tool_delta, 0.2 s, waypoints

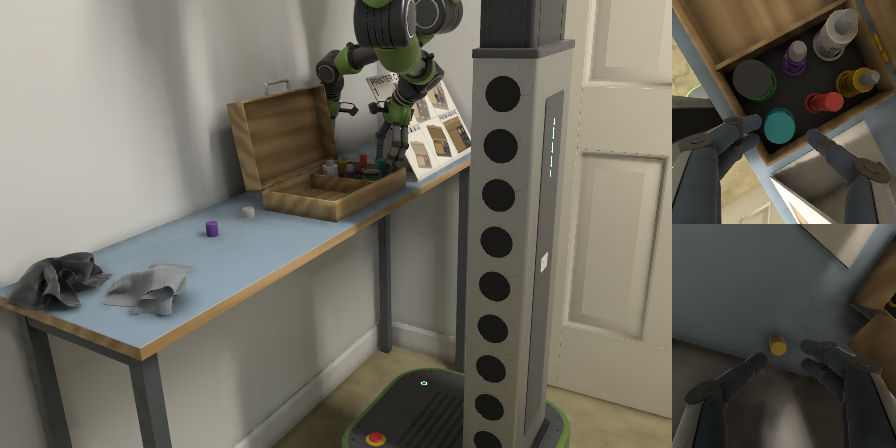R -48 387 1771, -13 97 -20, 3 -20 -98, 35, tips 0 -27 145, 12 26 146, -12 26 147. L 111 366 1543, -28 96 -8, -38 -3 92, 49, tips 0 33 145, 12 -32 146, -12 -34 147. Base. Camera 443, -1 33 94, 100 4 0

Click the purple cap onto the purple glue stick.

R500501500500500500499t500500500i500500500m500499500 L533490474497495483501t500499500m500501500 B500500500
